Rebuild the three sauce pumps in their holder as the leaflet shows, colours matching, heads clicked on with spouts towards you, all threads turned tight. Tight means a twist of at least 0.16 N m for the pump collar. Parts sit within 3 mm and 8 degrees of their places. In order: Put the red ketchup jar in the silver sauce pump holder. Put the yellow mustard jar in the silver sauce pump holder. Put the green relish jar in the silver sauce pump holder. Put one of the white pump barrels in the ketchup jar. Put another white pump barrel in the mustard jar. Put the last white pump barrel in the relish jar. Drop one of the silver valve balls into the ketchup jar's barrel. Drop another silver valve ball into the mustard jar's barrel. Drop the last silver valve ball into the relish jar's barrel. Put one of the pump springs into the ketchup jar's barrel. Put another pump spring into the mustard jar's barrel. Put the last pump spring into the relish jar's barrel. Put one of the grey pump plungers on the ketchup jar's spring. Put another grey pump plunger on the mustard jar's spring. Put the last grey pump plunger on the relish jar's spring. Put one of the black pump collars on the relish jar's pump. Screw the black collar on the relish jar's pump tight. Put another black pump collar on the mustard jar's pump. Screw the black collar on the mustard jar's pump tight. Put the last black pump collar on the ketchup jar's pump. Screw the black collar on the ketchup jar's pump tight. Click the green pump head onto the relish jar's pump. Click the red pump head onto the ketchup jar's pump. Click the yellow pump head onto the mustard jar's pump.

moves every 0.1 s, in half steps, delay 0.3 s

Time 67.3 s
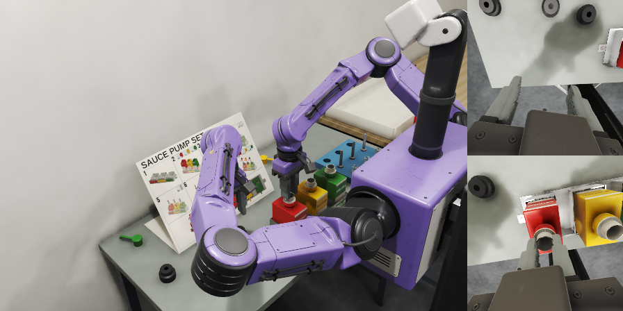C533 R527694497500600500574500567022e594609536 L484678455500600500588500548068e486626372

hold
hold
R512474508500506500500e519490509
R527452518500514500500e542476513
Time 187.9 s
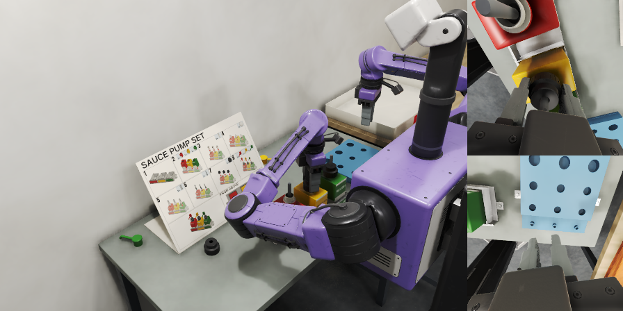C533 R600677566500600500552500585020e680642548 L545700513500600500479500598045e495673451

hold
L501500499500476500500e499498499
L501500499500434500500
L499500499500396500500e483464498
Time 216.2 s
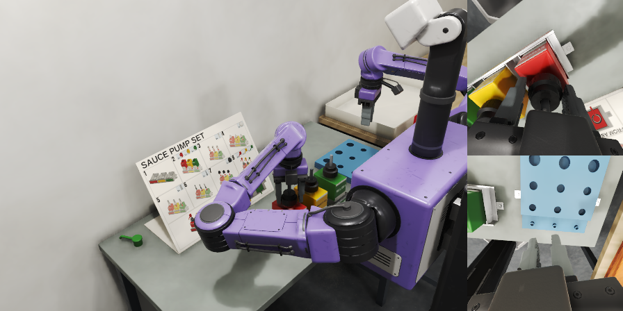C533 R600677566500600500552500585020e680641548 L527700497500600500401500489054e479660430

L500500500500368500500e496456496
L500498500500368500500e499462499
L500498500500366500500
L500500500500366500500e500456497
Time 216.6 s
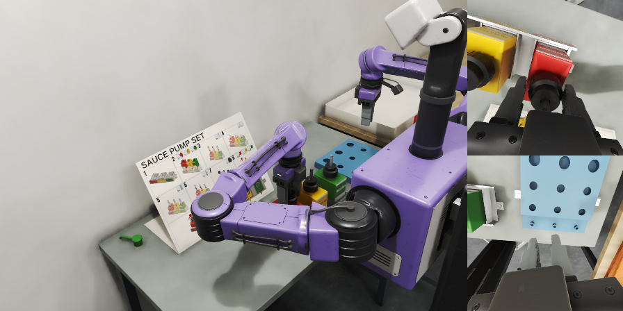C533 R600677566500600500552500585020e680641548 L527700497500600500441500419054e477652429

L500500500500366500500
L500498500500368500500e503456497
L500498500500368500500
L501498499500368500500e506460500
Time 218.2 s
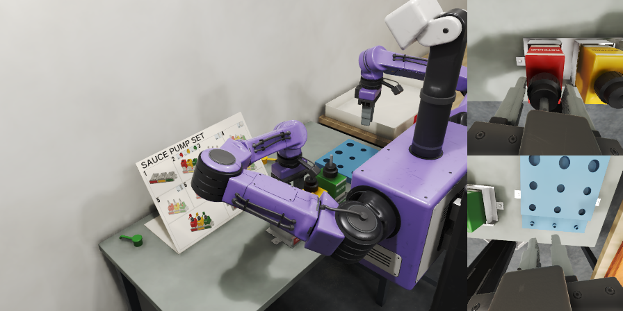C533 R600677566500600500552500585020e680642548 L527699497500600500585500553051e481625429

L501500499500524500493
L501502499500568500504e490528499
L500502500500608500500
L500502500500628500500e484548497
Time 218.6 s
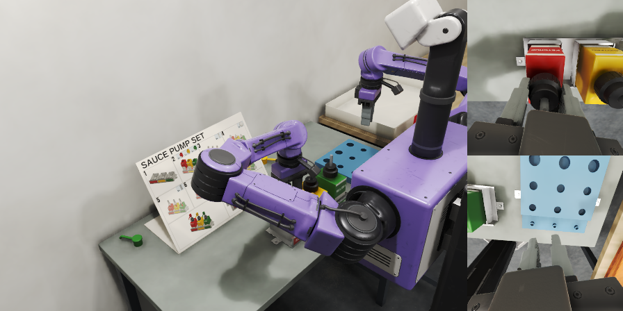C533 R600677566500600500552500585020e680642548 L527699497500600500585500552045e481625429

L500502500501634499500e486552495
L500502500501634499500
L500502500500634500500e492548500
L500502500500634500500
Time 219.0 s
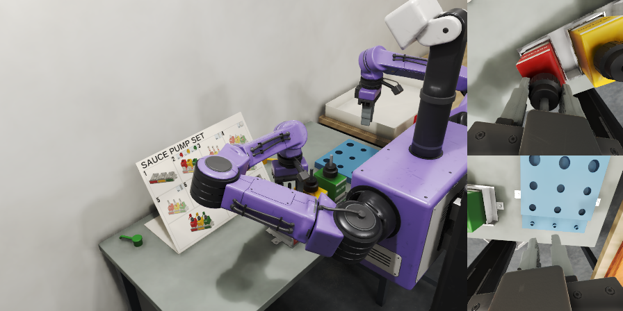C533 R600677566500600500552500585020e680642548 L527699497500600500600500491045e479632429

L500502500500634500500e493550499
L500502500500634500500
L500502500500634500500e497550503
L500502500500634500500
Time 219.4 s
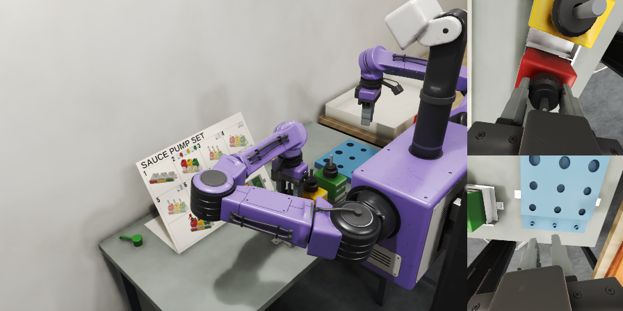C533 R600677566500600500552500585020e680642548 L527699496500600500561500421045e478640429

L500502500501634499500e501554501
L500502500501634499500
L500502500500634500500e504550504
L500502500500634500500
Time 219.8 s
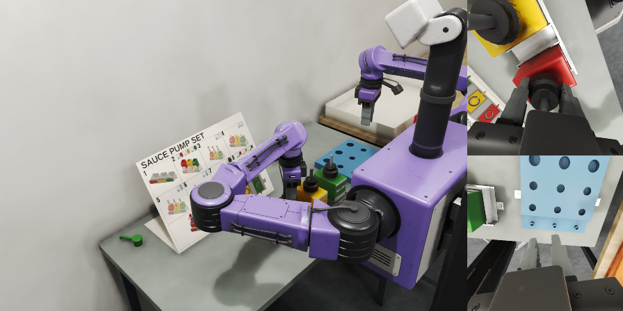C533 R600677566500600500552500585020e680641548 L527699496500600500483500401045e477648429

L500502500500634500500e507550504
L500502500501634499500
L500502500501634499500e510552501
L501502501500634500500
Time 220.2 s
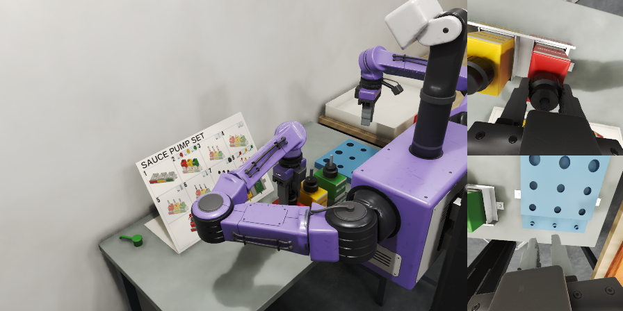C533 R600677566500600500552500585020e680642548 L527699496500600499422500437045e478655429

L501502501500634500500e514552505
L501502501500634500500
L500502500501634499500e519556503
L500502500501634499500
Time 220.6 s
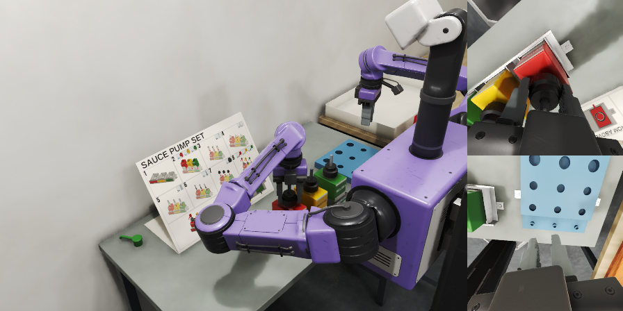C533 R600677566500600500552500585020e680641548 L527700496500600500403500525045e480665430

L500502500500610500500
L501502501500566500500
hold
hold
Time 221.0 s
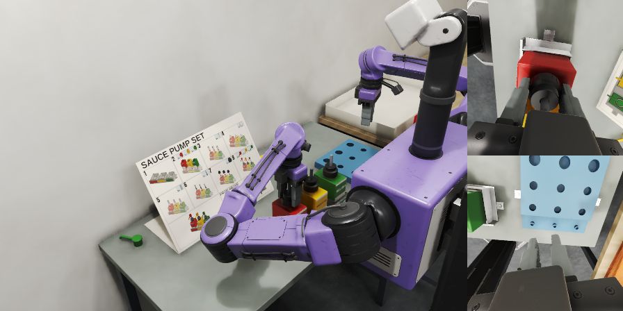C533 R600677566500600500552500585020e680642548 L527700496500600500444500583045e482672431

hold
L500502500500500500510
L500502500500500500509
hold
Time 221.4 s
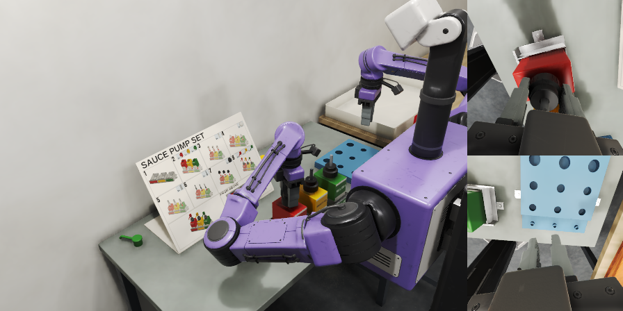C533 R600677566500600500552500585020e680642548 L527700496500600500470500596045e483674431

hold
L500498500500492500500
L500498500500454500500e496490499
L500498500500412500500
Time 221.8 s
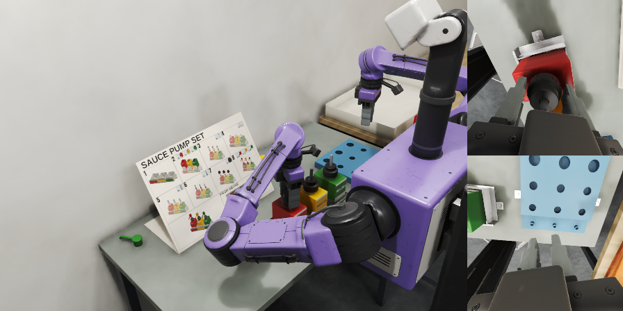C533 R600677566500600500552500585020e680642548 L527700497500600500471500596054e483674431

L500500500500382500500
L501500499500372500500e484456497
L501500499500370500500
L500500500501370499500
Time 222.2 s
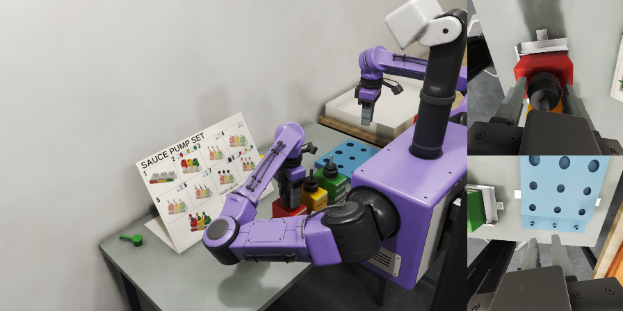C533 R600677566500600500552500585020e680642548 L527700497500600500441500581054e482670431

L500498500501370499500e488454495
L500498500500370500500
L500498500500370500500e493456499
L500500500500370500500
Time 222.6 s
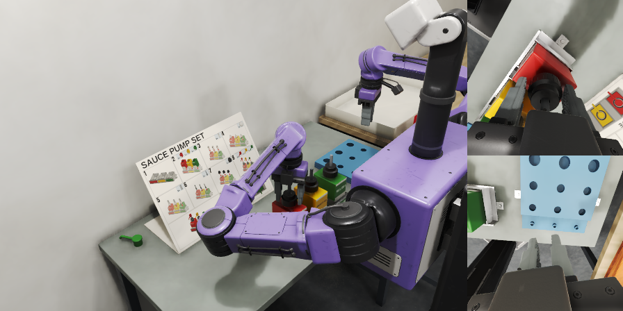C533 R600677566500600500552500585020e680642548 L527700497500600500401500514054e479662430

L500500500500370500500e496462499
L500500500500370500500
L500498500500370500500e496460496
L500498500500370500500
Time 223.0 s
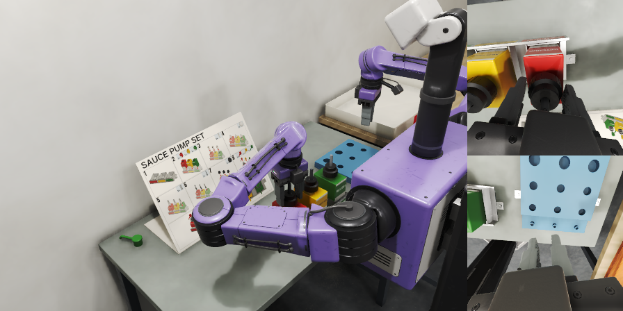C533 R600677566500600500552500585020e680641548 L527700497500600500421500438054e478654429

L500498500500370500500e498456496
L500500500500370500500
L499500499500370500500e503462500
L500498500500370500500
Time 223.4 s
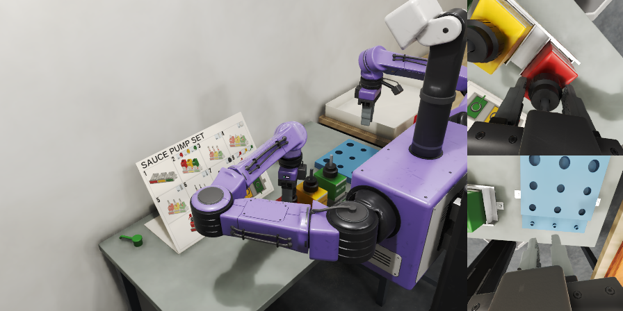C533 R600677566500600500552500585020e680641548 L527700497500600500480500402054e477648429

L501498499501370499500e504460498
L500500500500370500500
L500500500500370500500e505458497
L500500500500370500500
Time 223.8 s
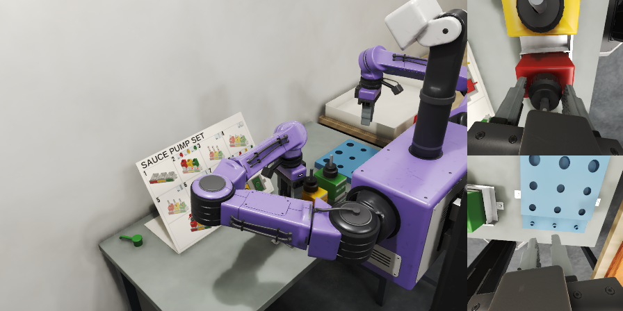C533 R600677566500600500552500585020e680641548 L527700497500600500557500418054e478640429

L500498500501370499500e510460498
L500498500501376499500
L500498500500414500500
hold
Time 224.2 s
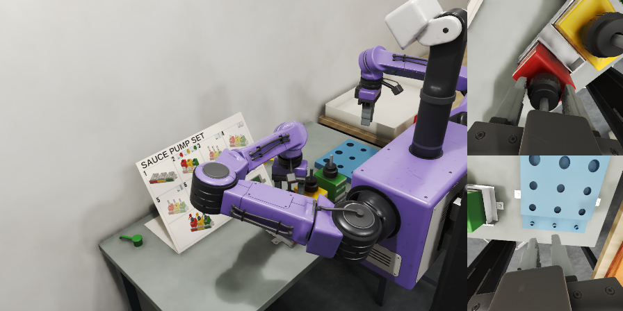C533 R600677566500600500552500585020e680641548 L527700497500600500599500484054e479632429

L500500500499488499500
L500500500500498500486
hold
hold
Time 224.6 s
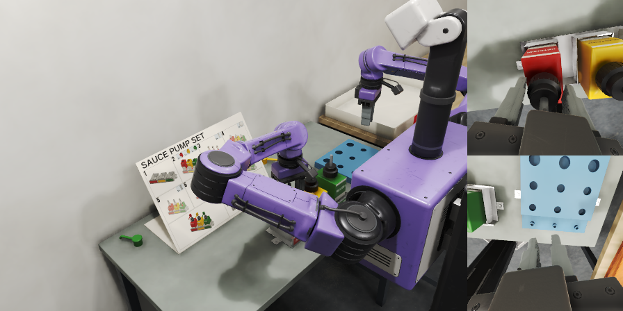C533 R600677566500600500552500585020e680642548 L527699497500600500591500541054e481626429

hold
L500500500500508500493e496512499
L500500500500546500504e491524498
L499500499500590500500
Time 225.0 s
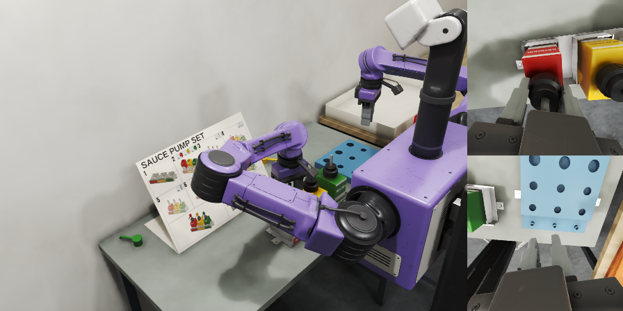C533 R600677566500600500552500585020e680642548 L527700497500600500591500541045e481626429

L499500499500620500500e489546501
L500500500500630500500
L500500500500632500500e492548503
L500500500500632500500
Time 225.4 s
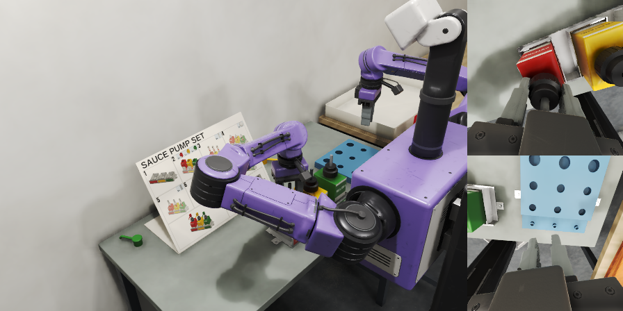C533 R600677566500600500552500585020e680642548 L527700497500600500600500499045e479631429

L500500500500632500500e491546498
L500500500501632501500
L500500500501632501500e494546497
L500500500501634501500
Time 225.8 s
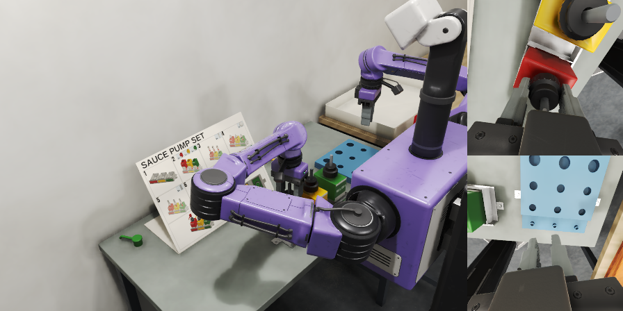C533 R600677566500600500552500585020e680641548 L527700497500600500568499426045e478639429

L500500500500634500500e500550500
L499500501500634500500
L500500500501632499500e503548503
L500500500501632499500
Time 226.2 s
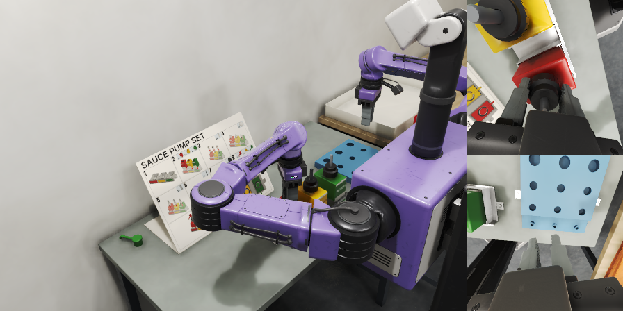C533 R600677566500600500552500585020e680642548 L527700496500600499492499400045e477647429

L500500500503632500500e506548503
L500500500501632499500
L500500500501632499500e510552504
L500502500500634500500
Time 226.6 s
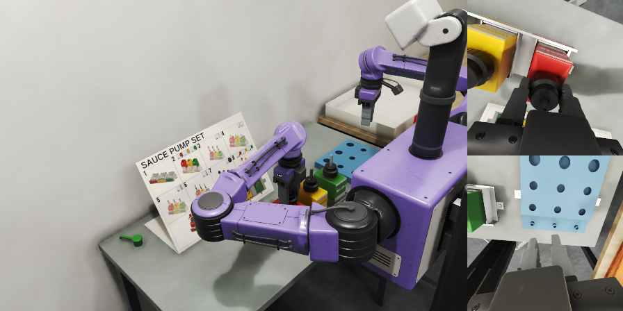C533 R600677566500600500552500585020e680642548 L527700496500600499422500438045e478654429

L501502501500634500500e511554502
L501502501501632499500
L500502500501632499500e516550503
L500502500501632499500
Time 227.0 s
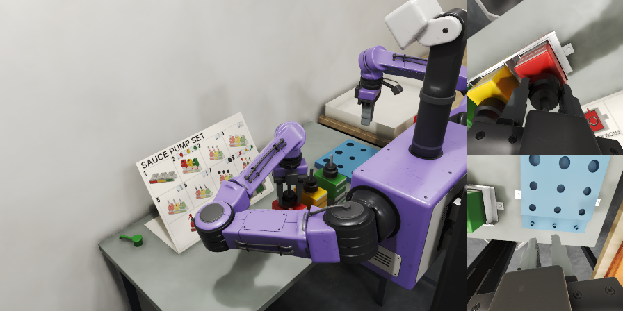C533 R600677566500600500552500585020e680641548 L527700496500600500400500505045e479661430

L501502499500634500500e520552505
L503502500500626500500
L503502500500588500500
hold
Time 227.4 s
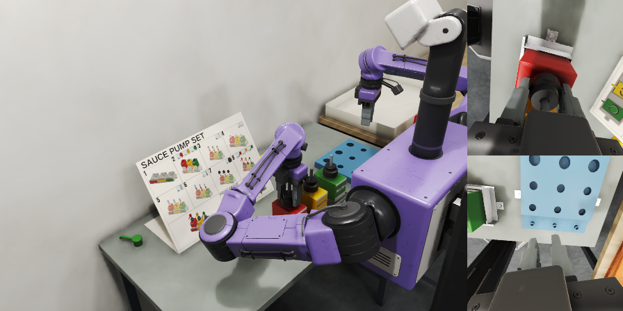C533 R600677566500600500552500585020e680642548 L527700497500600500435500576045e481669430

L500500500499512499500
hold
hold
hold
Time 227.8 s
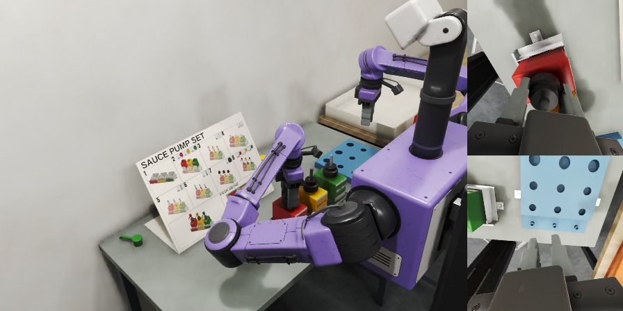C533 R600677566500600500552500585020e680641548 L527700496500600500478499598045e484675431

L500500500500500500510
hold
L500500500
hold
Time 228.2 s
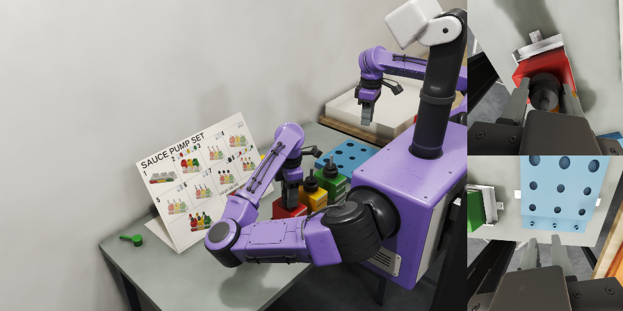C533 R600677566500600500552500585020e680641548 L527700497500600500479500598055e484675431

L500500500500492500500
L500500500500454500500
L500500500500410500500e487472496
L500500500500380500500
L500500500500370500500e483456495
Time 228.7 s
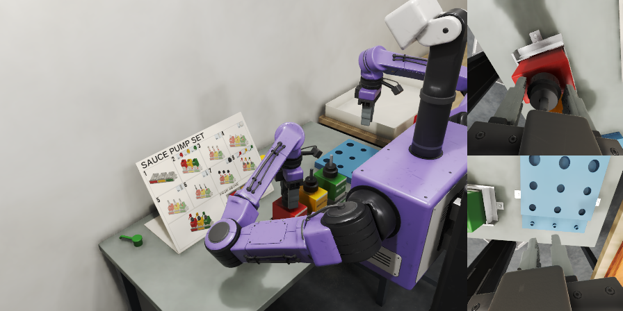C533 R600677566500600500552500585020e680641548 L527700497500600500478500597055e484675431

L500500500500368500500
L499500499500368500500e484458491
L500500500501368499500
L500500500500368500500e488458495
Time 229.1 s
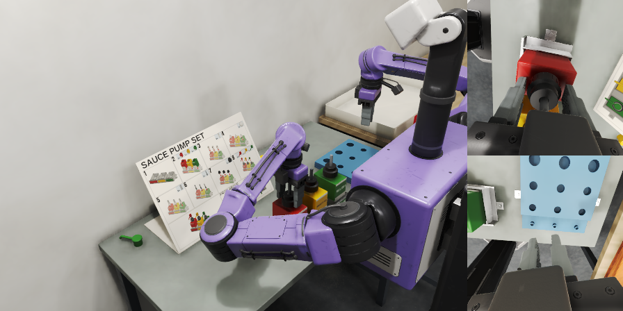C533 R600677566500600500552500585020e680641548 L527700497500600500418500558055e480667430

L500500500500368500500
L500500500500368500500e491458495
L500500500500368500500
L501500499500368500500e494462495
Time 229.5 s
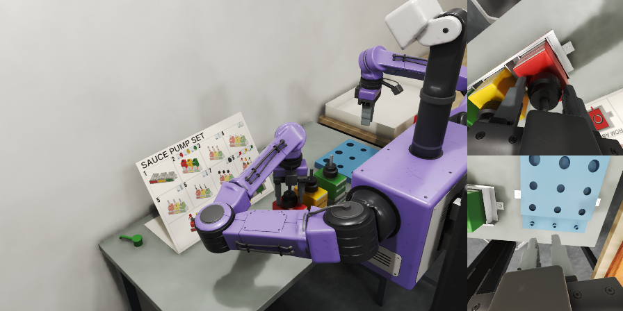C533 R600677566500600500552500585020e680641548 L527700497500600500401500490055e479661430

L499500499500368500500
L500500500500368500500e496460499
L500500500500368500500
L500500500500366500500e501458501
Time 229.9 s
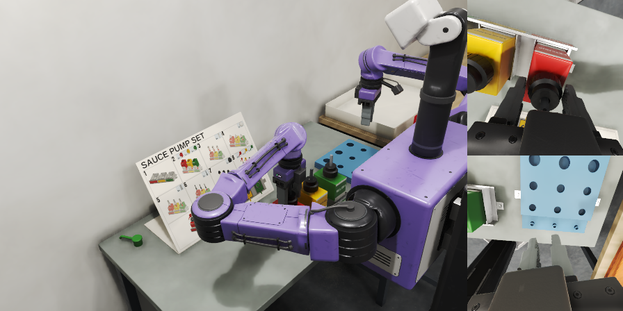C533 R600677566500600500552500585020e680641548 L527701497500600500448500415055e477651429

L500500500500366500500
L500500500500368500500e503460500
L500500500500368500500
L500500500500368500500e506460500
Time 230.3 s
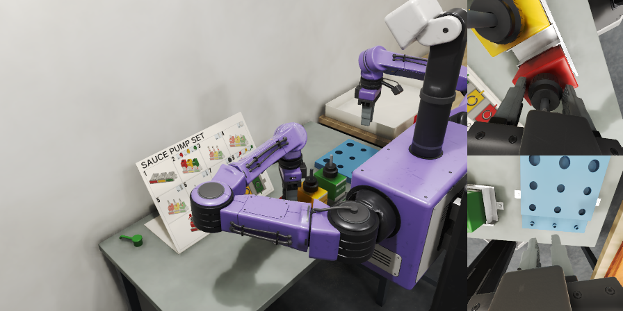C533 R600677566500600500552500585020e680641548 L527701497500600500517500401055e477645429

L500500500500368500500
L501500499500368500500e507458498
L501500499501368499500
L501500499501374499500e510462501
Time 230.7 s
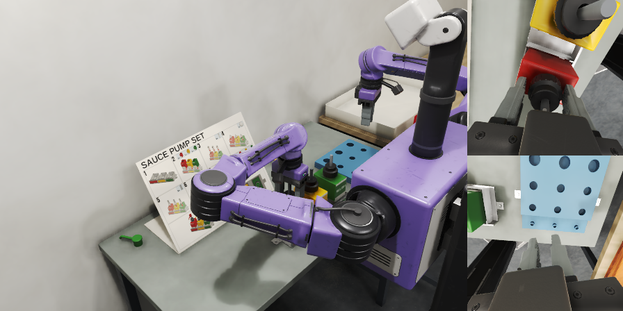C533 R600677566500600500552500585020e680641548 L527701497500600500584500445055e478637429

L500500500500412500500
hold
L500500500500488500500
L500500500500498500486
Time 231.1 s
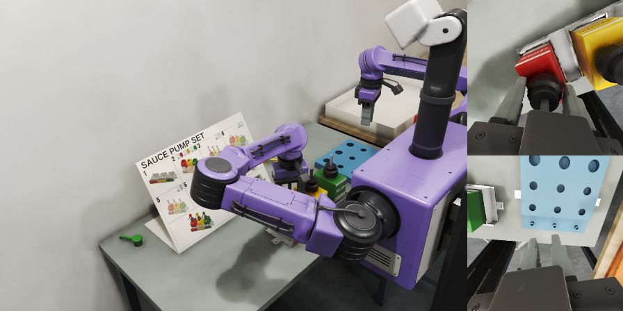C533 R600677566500600500552500585020e680641548 L527701497500600500595500531055e480628429

hold
hold
hold
L500500500500508500500
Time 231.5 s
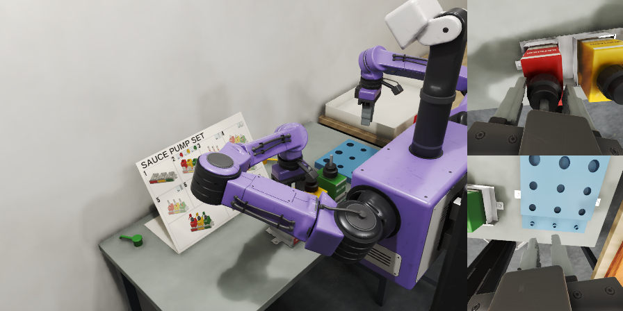C533 R600677566500600500552500585020e680641548 L527701497500600500591500541049e480627429

L500500500500546500493
L500500500500588500504e490532496
L500500500500616500500
L500500500500626500500e489550498
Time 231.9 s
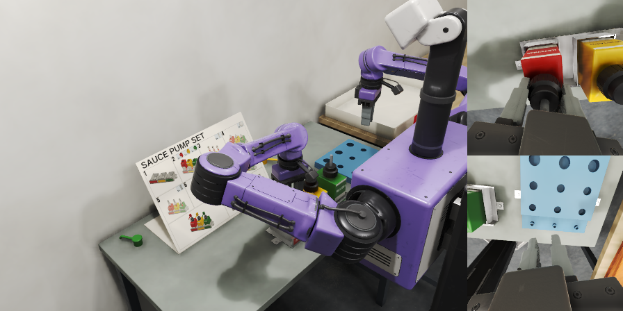C533 R600677566500600500552500585020e680641548 L527701497500600500591500541045e480627429

L500500500500628500500
L500500500500628500500e490548496
L500500500500628500500
L500500500500630500500e496544502
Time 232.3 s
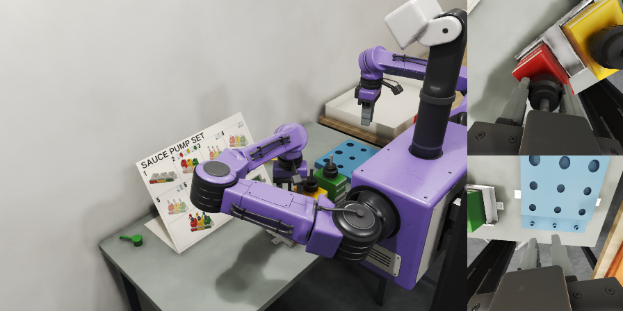C533 R600677566500600500552500585020e680642548 L527701497500600500598500480045e479633429

L500500500500630500500
L500500500500628500500e497546500
L500500500500628500500
L500500500500628500500e500550500
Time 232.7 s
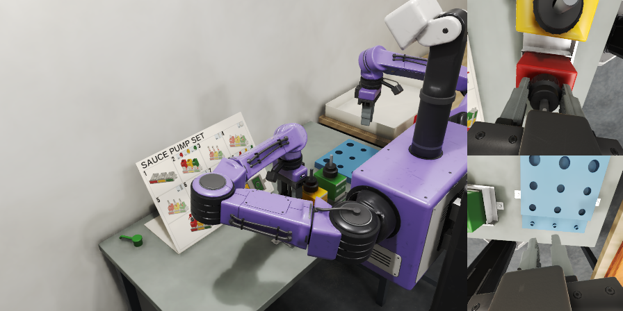C533 R600677566500600500552500585020e680642548 L527701497500600500555500416045e478641429

L500500500500630500500
L500500500501630499500e503546500
L500500500501628499500
L500500500501628499500e504546498
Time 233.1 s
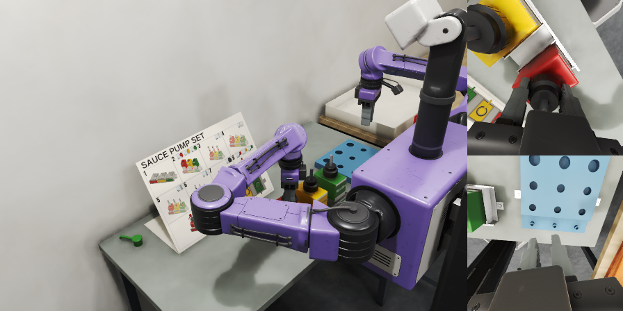C533 R600677566500600500552500585020e680642548 L527701497500600499478499402045e477649429

L500500500500628500500
L500500500500630500500e509548502
L500500500500630500500
L500500500501630499500e511550499
